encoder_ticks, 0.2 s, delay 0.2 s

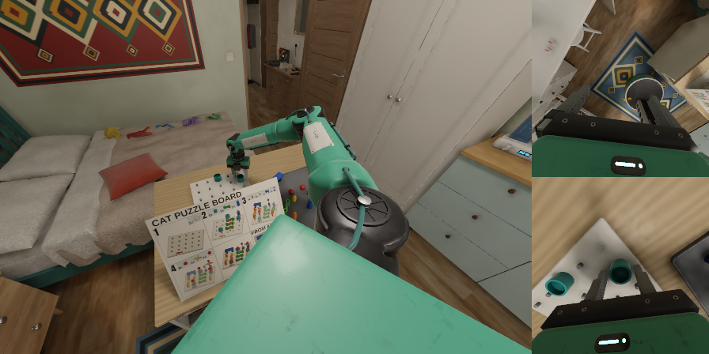R joints 83 60 -113 69 -82 61 -112, 616 -565 46, 1 0 -100, -87 -50 -1, 51. L joints 141 67 -125 99 110 -100 28, 519 460 447, 0 0 -100, 0 -100 0, 110. Torso joints 737. Base. Head -55 43. Camera 103 -68 697, 42 -60 -68, -82 -57 0
2995,2732,763,2831,1113,2746,770,51,3656,2815,623,3178,3297,909,2364,110,737,0,0,2048,1421,2538

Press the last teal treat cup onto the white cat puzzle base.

3062,2814,773,2927,1081,2810,815,51,3657,2816,623,3179,3297,909,2365,110,737,0,0,2048,1422,2538
